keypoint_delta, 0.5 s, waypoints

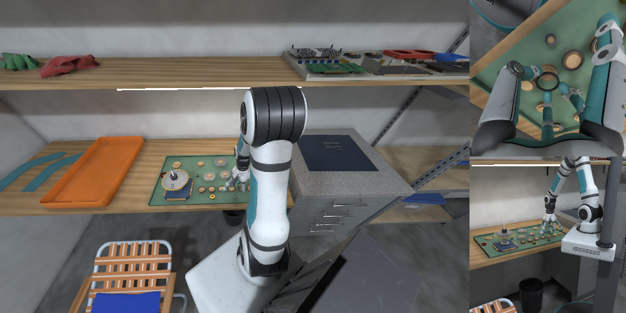R 38 720 497, 0 100 0, -10 0 99, 39, tips 0 -28 147, 101 -33 138, 16 23 147, -16 22 147, -102 -33 138. Base. Camera 781, 0 71 71, 100 0 0

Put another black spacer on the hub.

R423449501499500515502500485t500504498i500500500m498496498r502498499l500500500 B500500500
